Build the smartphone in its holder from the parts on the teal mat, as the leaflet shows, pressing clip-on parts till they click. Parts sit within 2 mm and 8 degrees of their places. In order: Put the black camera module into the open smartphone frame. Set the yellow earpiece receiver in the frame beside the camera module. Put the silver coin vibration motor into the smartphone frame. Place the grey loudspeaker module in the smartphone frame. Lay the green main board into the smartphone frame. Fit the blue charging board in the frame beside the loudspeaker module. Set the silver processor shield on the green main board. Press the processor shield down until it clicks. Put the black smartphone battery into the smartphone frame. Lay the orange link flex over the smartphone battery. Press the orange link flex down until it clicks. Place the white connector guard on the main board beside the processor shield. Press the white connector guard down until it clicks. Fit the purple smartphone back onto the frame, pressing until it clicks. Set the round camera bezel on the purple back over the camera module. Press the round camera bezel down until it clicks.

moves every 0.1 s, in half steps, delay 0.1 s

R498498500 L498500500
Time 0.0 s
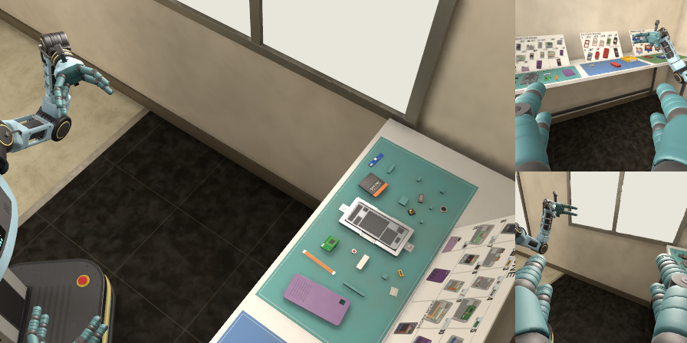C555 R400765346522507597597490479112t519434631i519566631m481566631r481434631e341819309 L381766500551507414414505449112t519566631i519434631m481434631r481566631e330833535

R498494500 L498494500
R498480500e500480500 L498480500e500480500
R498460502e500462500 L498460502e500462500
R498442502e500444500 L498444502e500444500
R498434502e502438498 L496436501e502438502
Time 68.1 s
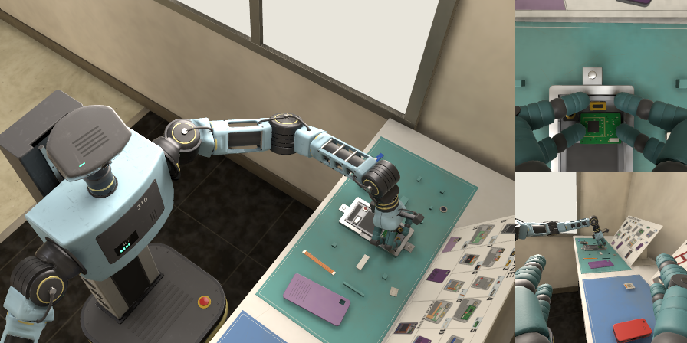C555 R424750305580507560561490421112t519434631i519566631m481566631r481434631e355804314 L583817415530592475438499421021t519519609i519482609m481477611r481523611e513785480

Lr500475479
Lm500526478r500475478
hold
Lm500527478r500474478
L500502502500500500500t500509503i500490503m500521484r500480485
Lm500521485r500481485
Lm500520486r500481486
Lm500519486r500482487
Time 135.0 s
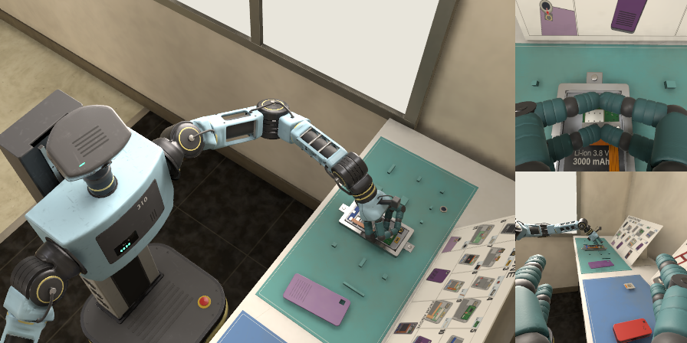C555 R424750305580507560561490421112t519434631i519566631m481566631r481434631e355804314 L581813417554573458439500421000t519505609i519492609m481494609r481506609e505792499

hold
L500500500
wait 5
L500502500i500501498
L500504500m500501498
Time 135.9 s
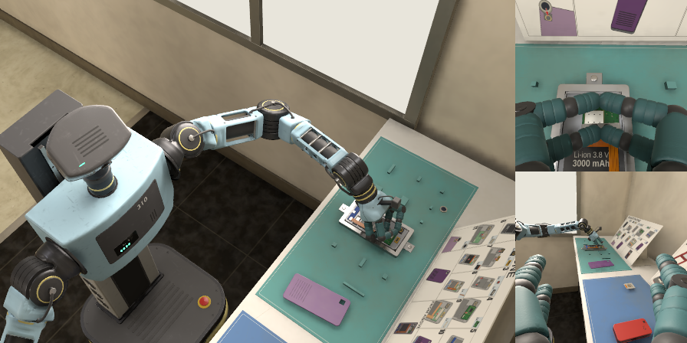C555 R424750305580507560561490421112t519434631i519566631m481566631r481434631e355804314 L581813417554573458439500421000t519505609i519492609m481494609r481506609e505792499

L500510502
L498514502
L498518502i500502499r500499499
L498520502r500499499
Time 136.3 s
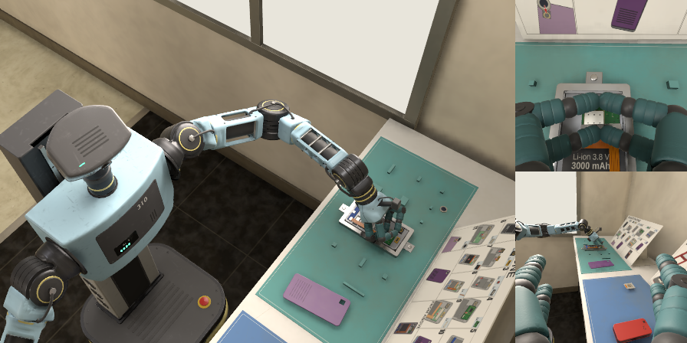C555 R424750305580507560561490421112t519434631i519566631m481566631r481434631e355804314 L581814417555572458439500421000t519505609i519492608m481493608r481506608e505792499

L500524502
L500526502502500502500
L498528502m500502500
hold
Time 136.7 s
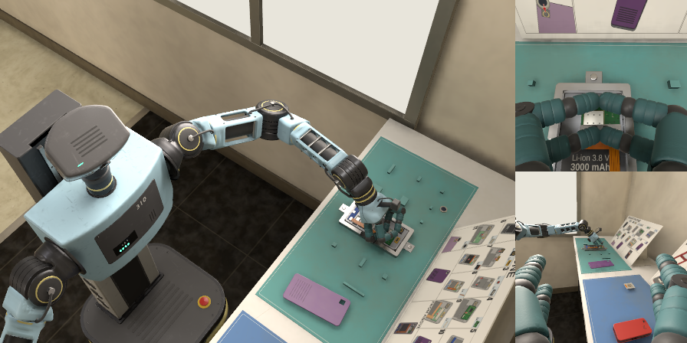C555 R424750305580507560561490421112t519434631i519566631m481566631r481434631e355804314 L581815417555573458439500421000t519505609i519492609m481493607r481506607e505793499

L498520502
L498510502
L497500504r500500501
L497490504
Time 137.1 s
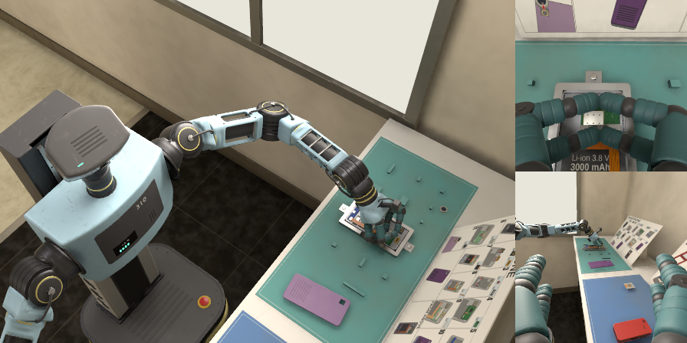C555 R424750305580507560561490421112t519434631i519566631m481566631r481434631e355804314 L581815417554573458439500421000t519505609i519492609m481493607r481506607e505793498

L497486504
L498486502m500501500
hold
hold
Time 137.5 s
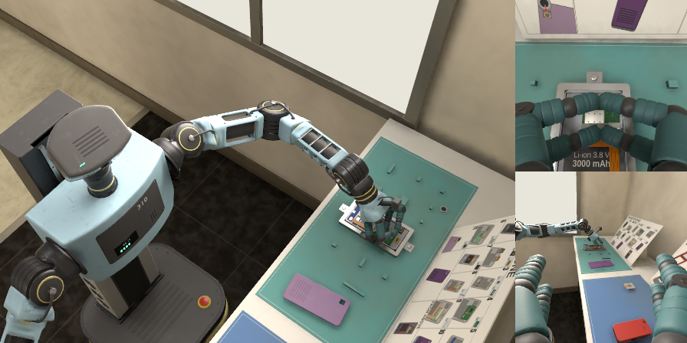C555 R424750305580507560561490421112t519434631i519566631m481566631r481434631e355804314 L581813417554573458439500421000t519505609i519492609m481493608r481507608e505792499

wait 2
L500490502t500500499m500501500
L498482500t500507504i500495504m500494505r500506505
L489476492t500521510i500480511m500480511r500520511
L475476481t500528512i500472511m500469513r500531513
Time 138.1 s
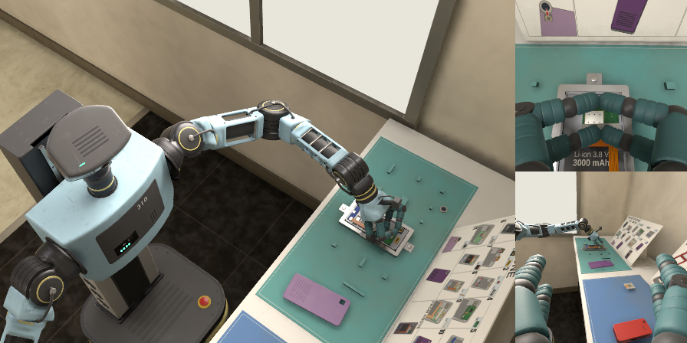C555 R424750305580507560561490421112t519434631i519566631m481566631r481434631e355804314 L581812417554573458439500421002t519508611i519490610m481491610r481509610e506792498

L458478466502498502500t500528509i500472510m500472510r500529510
L440478452503496505500t500518504
L424482437503494505500
L412482426503492505500i500497501r500503500
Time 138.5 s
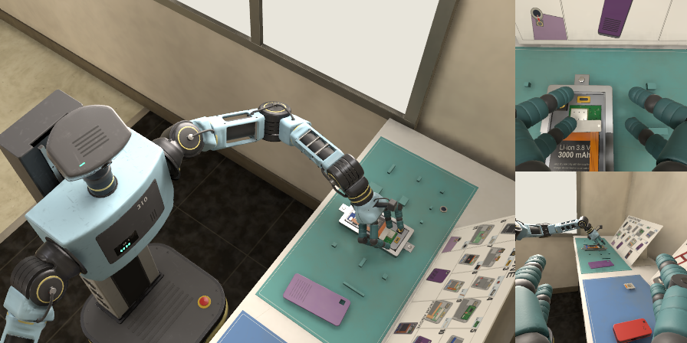C555 R424750305580507560561490421112t519434631i519566631m481566631r481434631e355804314 L574808411554574460440500420060t519538622i519462622m481462622r481538622e507792495

L405486421503492505500r500501500e518518436
L401486420505492507500e518520426
L401490418505494507500
L401492418505494507500
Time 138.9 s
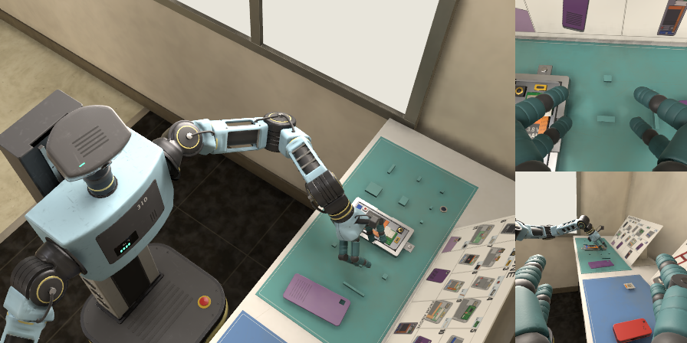C555 R424750305580507560561490421112t519434631i519566631m481566631r481434631e355804314 L560806399553577464443500418063t519539622i519461622m481461622r481539622e510795484

L401496418505494507500
L401498418503494507500
L408502426503494505500
L419506436503494505500
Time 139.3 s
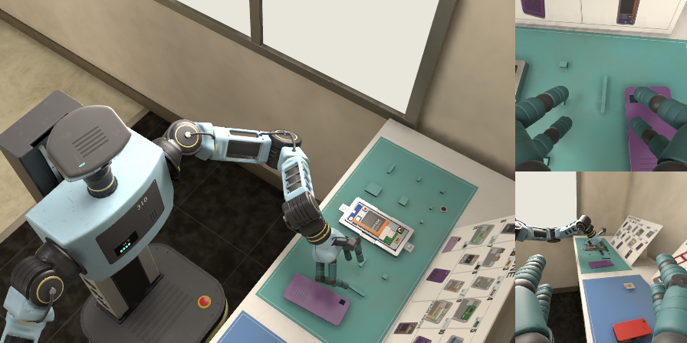C555 R424750305580507560561490421112t519434631i519566631m481566631r481434631e355804314 L544806385551579467446500416063t519540622i519461622m481461622r481539622e512796470

L436512449e501492443
L452516462501496504500e501492462
L470516478
L484514489
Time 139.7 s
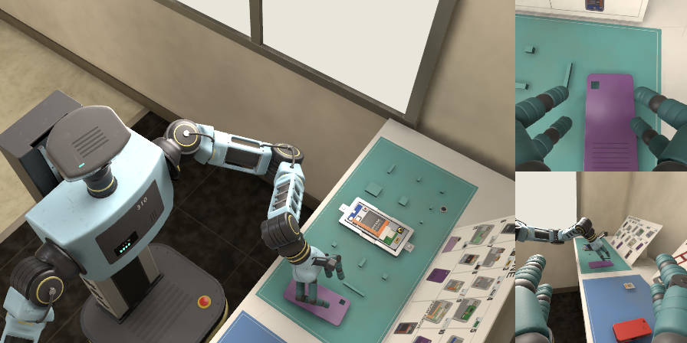C555 R424750305580507560561490421112t519434631i519566631m481566631r481434631e355804314 L534808377551581470449500414063t519540622i519461622m481461622r481539622e512795462

hold
hold
hold
hold
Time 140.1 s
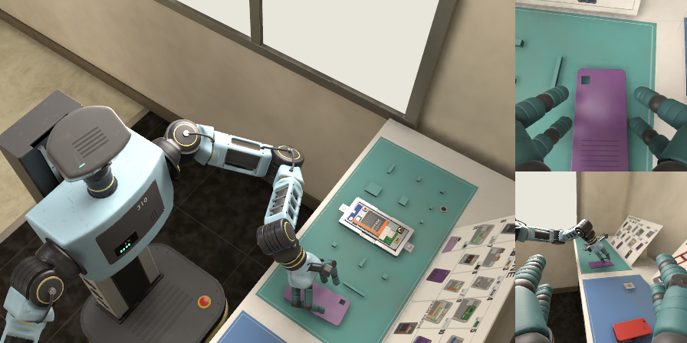C555 R424750305580507560561490421112t519434631i519566631m481566631r481434631e355804314 L533809375550581470449500414063t519540622i519461622m481461622r481539622e512796462

hold
hold
L499500504
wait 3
L502512502
L502524502
L502532502500502500500
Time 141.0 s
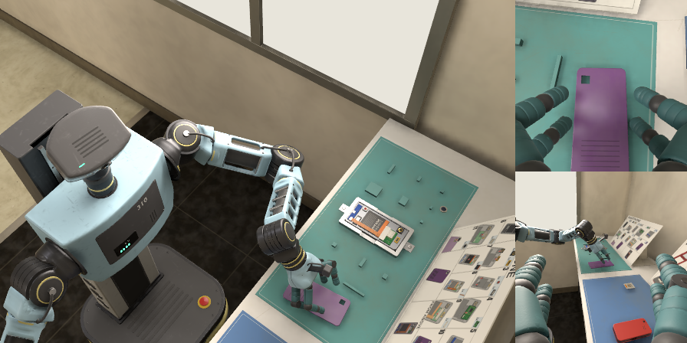C555 R424750305580507560561490421112t519434631i519566631m481566631r481434631e355804314 L533811376550581470449500414063t519540622i519461622m481461622r481539622e512796462

L499530504
L499524504
L500518502
L500512502
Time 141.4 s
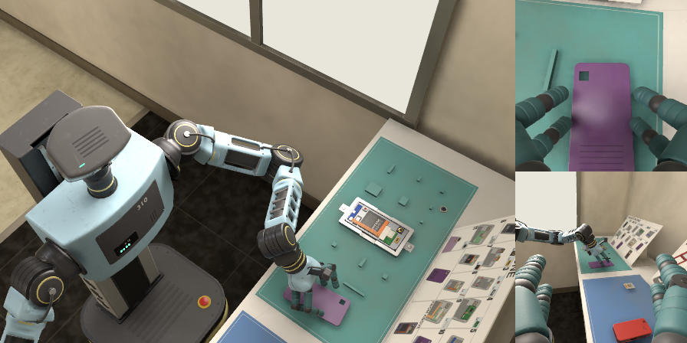C555 R424750305580507560561490421112t519434631i519566631m481566631r481434631e355804314 L533815376550581470448500414063t519540622i519461622m481461622r481539622e511798464

hold
L500504502
Lm500501500
Lr500499500
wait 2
Lt500492494i500507494m500508494r500492494
hold
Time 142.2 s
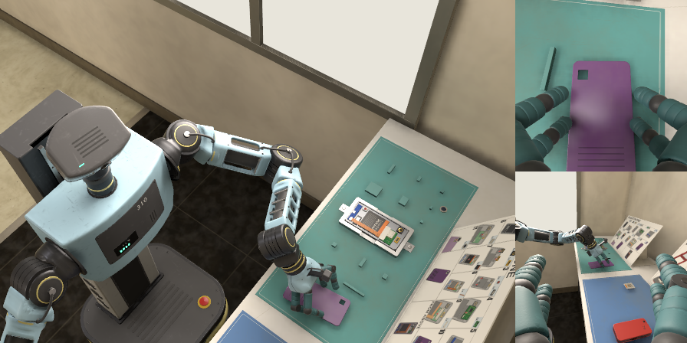C555 R424750305580507560561490421112t519434631i519566631m481566631r481434631e355804314 L533816376550581470448500414063t519539622i519461622m481461622r481539622e511798464

Lt500494496i500505496m500506496r500495496
Lt500499500i500505499m500506499r500494499
Lt500495500i500512498m500514497r500486497
Lt500489498i500519495m500522494r500478494
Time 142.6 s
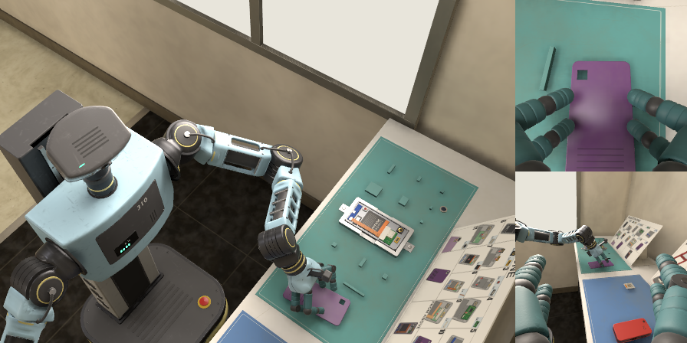C555 R424750305580507560561490421112t519434631i519566631m481566631r481434631e355804314 L533816376550581470448500414048t519532617i519468617m481464618r481536618e511798464

L499494504t500489497m500523493r500477493
L501488504t500493498
L508476512t500508499i500487501m500505496r500496496
L516464525t500510500m500505495r500495495
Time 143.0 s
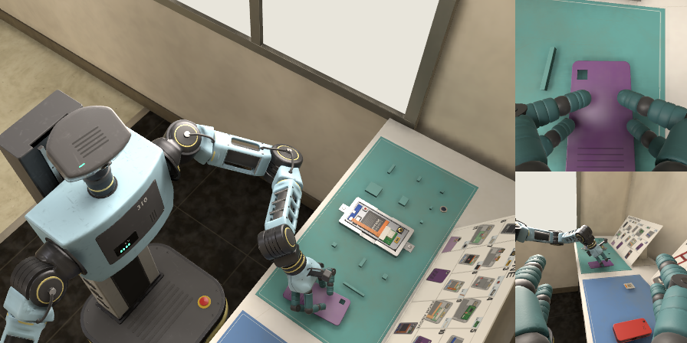C555 R424750305580507560561490421112t519434631i519566631m481566631r481434631e355804314 L533815376550581470448500414021t519521615i519485613m481464619r481536619e511798464

L530456544500502500500m500506495r500494495
L546454568500504500500m500507495r500493495
L563458587500506500500m500508494r500493494
L574464604500506500500m500508493r500492493
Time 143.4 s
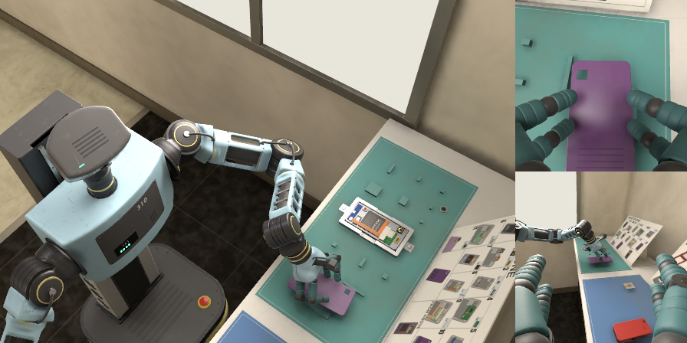C555 R424750305580507560561490421112t519434631i519566631m481566631r481434631e355804314 L538809383550581469447500415046t519531615i519469615m481464618r481536618e512794472

L582472613500508500500m500509493r500491493
L585478620500508500500m500510492r500490492
L587484622500508500500
L585492622500508500500m500511491r500489491
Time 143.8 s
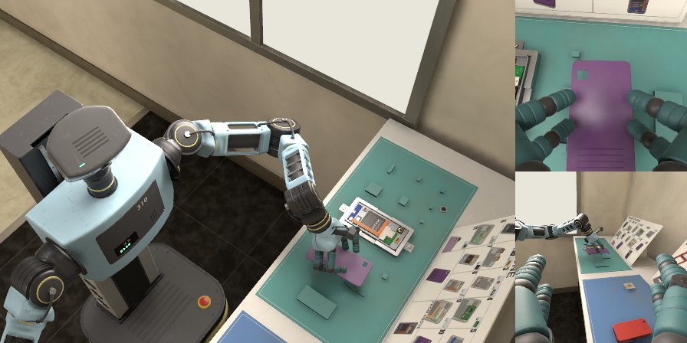C555 R424750305580507560561490421112t519434631i519566631m481566631r481434631e355804314 L551805400548581467443500418046t519531615i519469615m481464618r481536618e510790490

L582500615m500512490r500488490
L574506606500506500500m500512489
L561512587m500513488r500487489
L546518568500504500500m500514488r500487488
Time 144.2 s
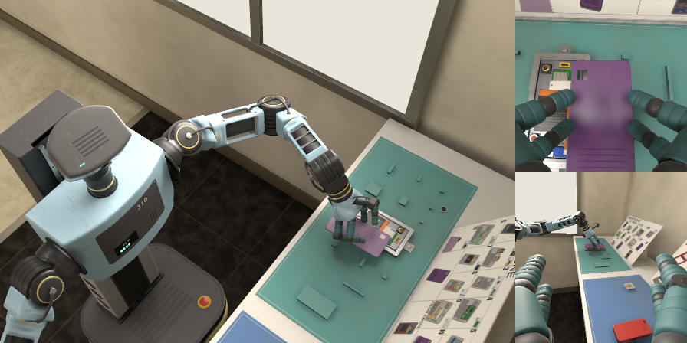C555 R424750305580507560561490421112t519434631i519566631m481566631r481434631e355804314 L564805418546581465440499420046t519531615i519469615m481464618r481536618e505786503

L532520547m500514487r500486487
L519520530
L509514516r500485487
hold
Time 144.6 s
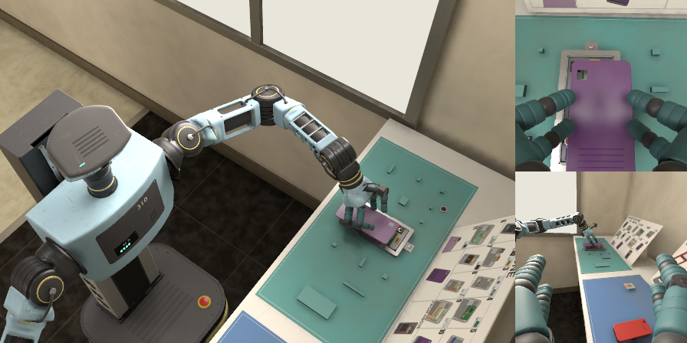C555 R424750305580507560561490421112t519434631i519566631m481566631r481434631e355804314 L569808426546581464439499421046t519531615i519469615m481464618r481536618e502784506

Lm500515487
hold
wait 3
L496498499
hold
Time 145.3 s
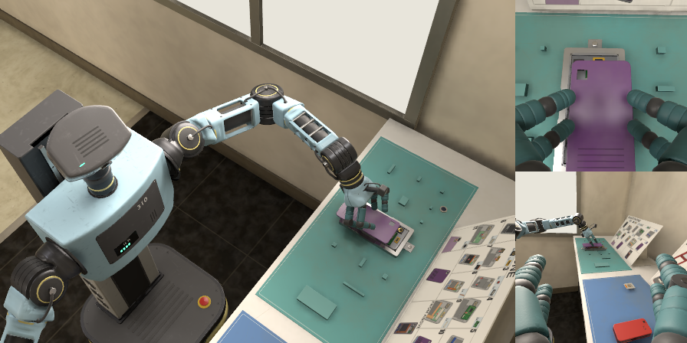C555 R424750305580507560561490421112t519434631i519566631m481566631r481434631e355804314 L569809426546581464439500421046t519531615i519469615m481464618r481536618e502784507

hold
hold
hold
L514506499500502502500
L531514496501502504500r500484487
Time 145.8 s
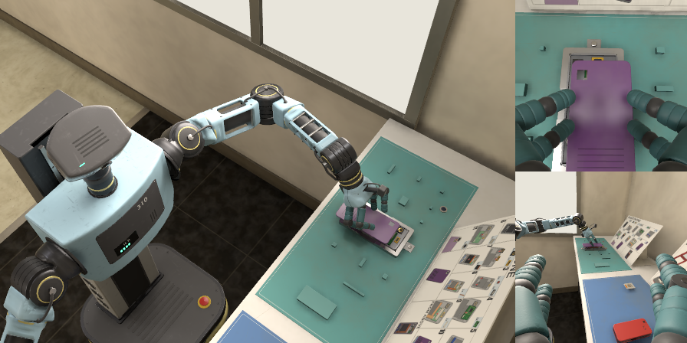C555 R424750305580507560561490421112t519434631i519566631m481566631r481434631e355804314 L570809426546581464439499421046t519531615i519469615m481464618r481536618e502785506

L538520493501502504500
L534520494501502504500m500516487
L521516498
L510508500
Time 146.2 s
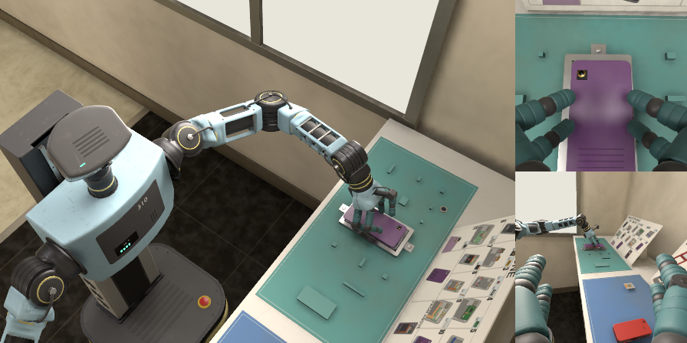C555 R424750305580507560561490421112t519434631i519566631m481566631r481434631e355804314 L575812425543583464438498422046t519531615i519469615m481464618r481536618e505787502

L504504501
L500504502
L500508502
L498514502
